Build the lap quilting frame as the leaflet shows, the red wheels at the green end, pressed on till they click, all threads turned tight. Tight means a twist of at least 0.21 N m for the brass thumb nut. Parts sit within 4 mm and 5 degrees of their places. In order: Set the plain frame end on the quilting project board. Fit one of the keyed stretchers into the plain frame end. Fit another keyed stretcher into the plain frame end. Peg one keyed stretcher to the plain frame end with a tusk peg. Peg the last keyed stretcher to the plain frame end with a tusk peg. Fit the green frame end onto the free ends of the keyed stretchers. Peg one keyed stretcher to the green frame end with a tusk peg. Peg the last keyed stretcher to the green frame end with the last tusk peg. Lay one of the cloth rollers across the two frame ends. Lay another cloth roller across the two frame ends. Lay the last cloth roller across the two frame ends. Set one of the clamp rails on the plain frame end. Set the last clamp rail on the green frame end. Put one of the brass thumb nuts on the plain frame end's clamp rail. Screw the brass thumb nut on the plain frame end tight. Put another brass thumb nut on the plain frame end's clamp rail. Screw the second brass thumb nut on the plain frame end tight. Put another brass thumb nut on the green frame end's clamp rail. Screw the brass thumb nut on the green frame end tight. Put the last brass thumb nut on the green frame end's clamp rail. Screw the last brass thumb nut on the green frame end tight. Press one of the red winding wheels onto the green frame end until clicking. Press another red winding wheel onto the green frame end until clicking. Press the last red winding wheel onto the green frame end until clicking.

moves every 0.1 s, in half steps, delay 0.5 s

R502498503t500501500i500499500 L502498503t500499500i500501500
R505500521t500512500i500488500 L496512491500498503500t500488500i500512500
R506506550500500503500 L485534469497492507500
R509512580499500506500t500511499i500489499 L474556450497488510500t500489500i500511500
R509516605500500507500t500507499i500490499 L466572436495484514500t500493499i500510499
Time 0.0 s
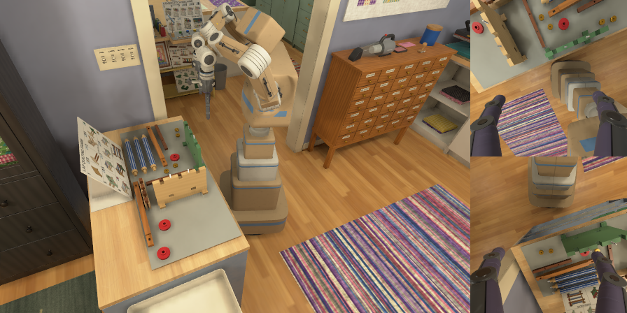C543 R461689593500600500505500400126t500426646i500574647e491615641 L476676519500600500495500600126t500575646i500426647e522606487

R512518615500500507500t500506500i500489500 L461580429495482514500t500494500i500511500
R513518617499500506500t500505500i500488500e505504612 L460582425493482515500t500495500i500511500
R511518618501500504500t500506500i500488500e514506608 L460582425495482516500t500494500i500512500
R510516616502500506500t500507500i500488500e524508601 L460582425495482516500t500493500i500512500e483564453
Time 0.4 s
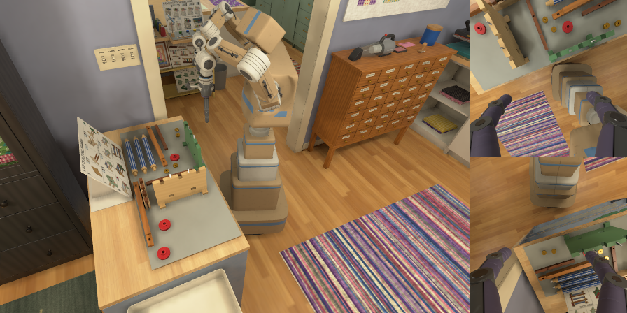C543 R462690599499600500505500400110t500437646i500563647e490614646 L474681514497600499492501600110t500564646i500437647e522608484

R511518618502500506500t500508500i500488500e539504598 L459584423495482516500t500492500i500512500e484570455
R513518617502500506500t500508500i500488500e545510596 L459584423495482516500t500492500i500512500e487578455
R513516614502500506500t500508500i500495500e542522593 L463578428496484518500t500492500i500512500e492574461
R510518616500500507500t500508500i500495500e546534595 L463576428497484517500t500492500i500505500e496578464
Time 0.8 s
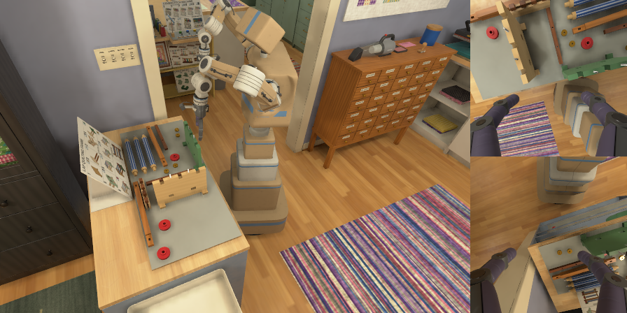C543 R463695622494600499505499400090t500444646i500550647e488614671 L465698499489599495479502598091t500556646i500449647e518618474

R508516610500500507500t500508500 L471560442498488514500t500492500i500505500e498566474
R509516605t500502500i500499500 L478544456495490511500t500489500i500503500e497554482
R510512589502500503500t500508499i500485497 L488526474496494508500t500499500i500502500
R507508564502500503500t500505500i500499500 Lt500492499i500516497
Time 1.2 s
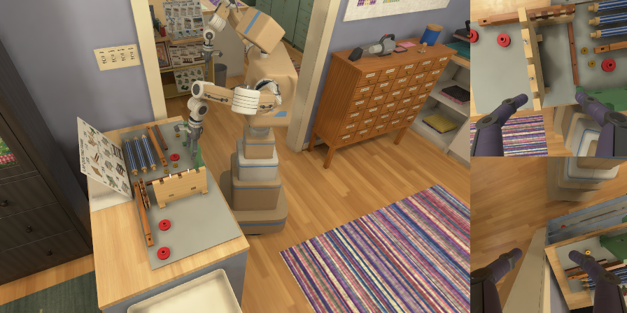C543 R465699650488599499505500400065t500455646i500536647e498618698 L455719481478597491465501594065t500546646i500464647e515636462

R504504539 Lt500495500i500501500
Lt500489498i500512497
R502498503t500501500 L500498500t500498500i500494501
hold
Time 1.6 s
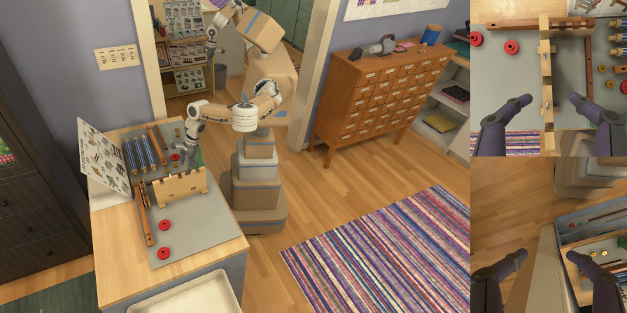C543 R466703670484599498505499400055t500461646i500532646e508627716 L450729471473595487458500591050t500536646i500469647e515647458

hold
hold
hold
R504494502 L504492502
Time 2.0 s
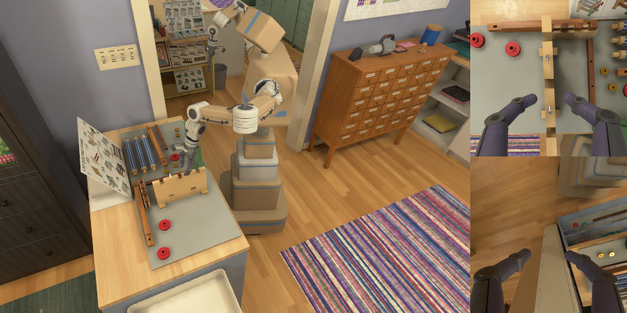C543 R467704676484599499505500400050t500466646i500532647e510630719 L450729471472595487458500591035t500529645i500477645e516648458

hold
hold
L504498502
hold
L501500502
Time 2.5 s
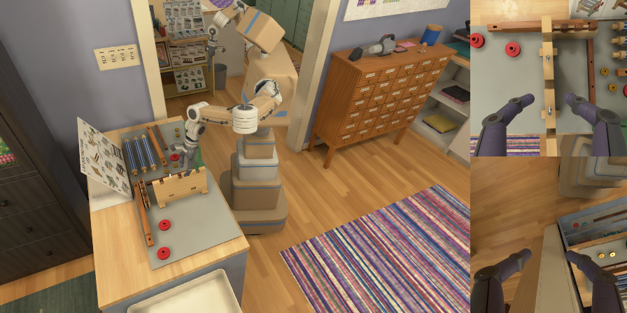C543 R467704675484599499505500400050t500466646i500533647e510630719 L450729471472595487458500591043t500530646i500471647e516648458

L497512500
L493528497
L489538495e486526501
L488540494e484536499
L491540494e487534499
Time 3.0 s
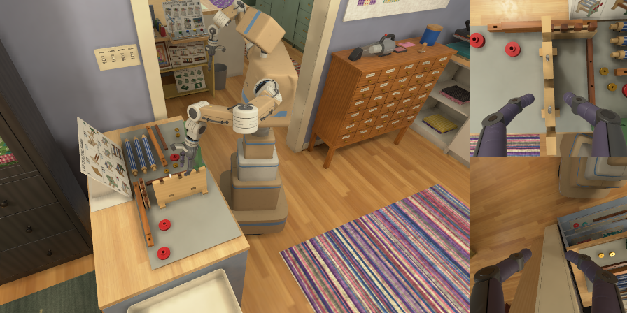C543 R467703676484599499505500400050t500466646i500533647e510630719 L450729471472595487458500591043t500530646i500471647e516648458

L489538495e487524502
L490536497
L490528497
L496518498
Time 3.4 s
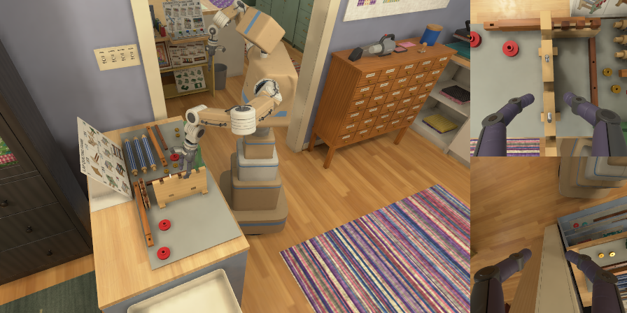C543 R467704676484599499505500400050t500466646i500533647e510630719 L448735470472595487458500591043t500530646i500471647e513653458

hold
hold
hold
Lt500496500i500505500
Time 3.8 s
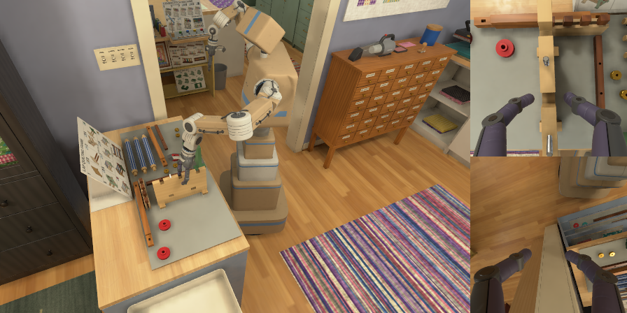C543 R467703676484599499505500400050t500466646i500533647e511630719 L446743469472595487458500591043t500530646i500471647e511656458

hold
Lt500496500i500505500
Lt500496500i500505500
Lt500496500i500505500
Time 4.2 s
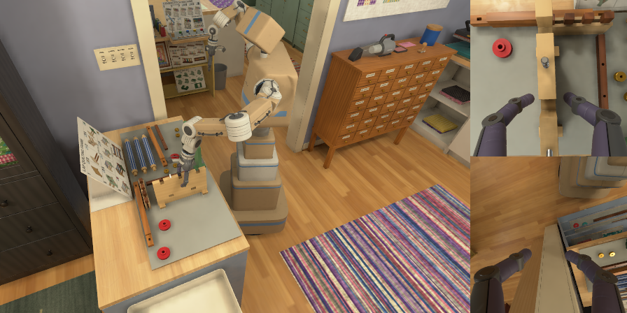C543 R467703676484599499505500400050t500466646i500533647e511630719 L445746469472595487458500591043t500530646i500471647e510657458

Lt500496500i500505500
Lt500496500i500505500
Lt500496500i500505500
Lt500496500i500505500
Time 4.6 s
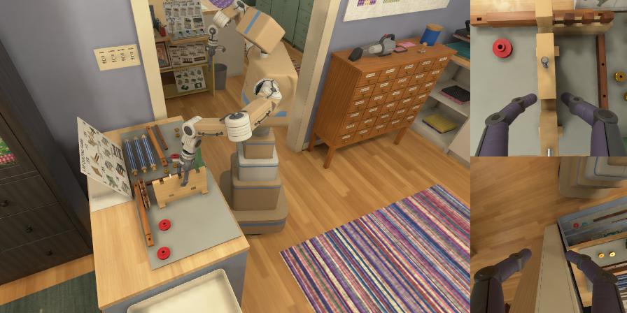C543 R467703676484599499505500400050t500466646i500533647e510630719 L445746469472595487458500591033t500526646i500476647e510657458

Lt500496500i500505500
Lt500496500i500505500
Lt500496500i500500499
Lt500501500i500501499
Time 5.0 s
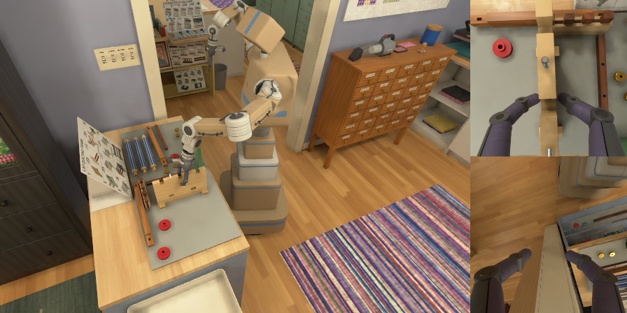C543 R467703676484599499505500400050t500466646i500533647e511630719 L445746469472595487458500591022t500521646i500482647e510657458

Lt500491496i500516493
Lt500480490i500532483
Lt500471484i500542473
L502494503
L504474505
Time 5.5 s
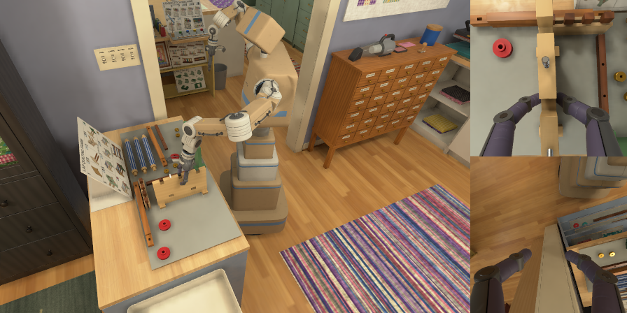C543 R467703676484599499505500400050t500466646i500533647e511630719 L445746469472595487458500591016t500517646i500484646e510657458

L505452511t500473485
L511454542
L518474573500502500500
L520500572
L514518549
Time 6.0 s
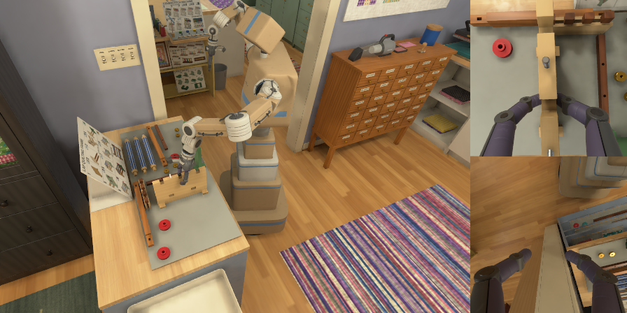C543 R467703675484599499505500400050t500466646i500533647e511630719 L445745469472595487458501591011t500515645i500487646e510657458

L509528526
L504526509
L504514499
hold
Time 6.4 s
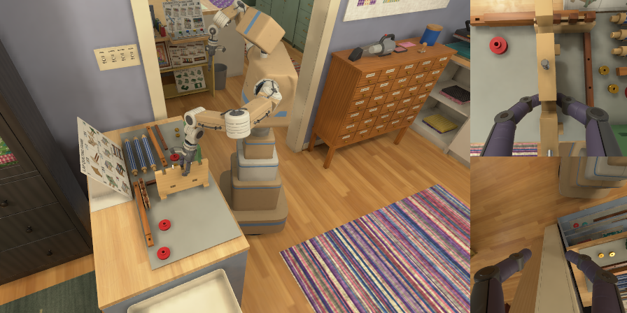C543 R467703675484599499505500400050t500466646i500533647e511630719 L447739479472595487459500591011t500515645i500487646e509654459

hold
L501498502t500484493i500524488
Lt500498499i500503499
Lt500502500i500498500
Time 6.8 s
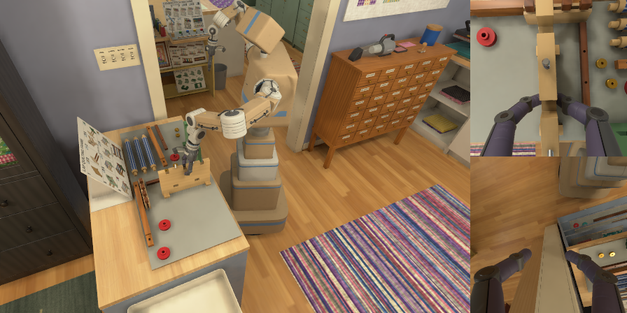C543 R467703675484599499505500400050t500466646i500533647e511630719 L448746483472595487459500591011t500515645i500487646e506657461

Lt500504500i500497500
Lt500510500i500490500
Lt500516501i500483500
Lt500511501i500486500
Li500492500
